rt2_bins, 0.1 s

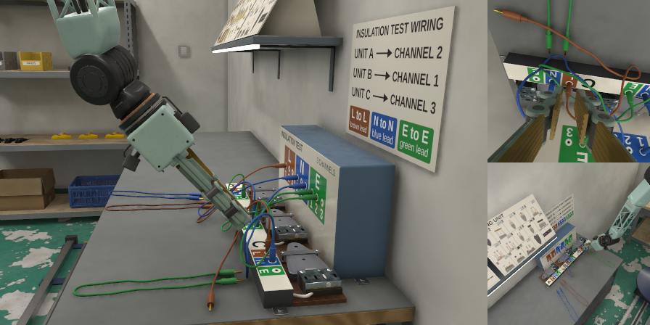R 713 486 118, 65 1 -76, -1 100 0, 21. Base. Camera 618 -262 404, 14 96 -24, 99 -14 1

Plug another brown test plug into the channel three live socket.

0 122 127 134 113 129 132 225 128 128 128
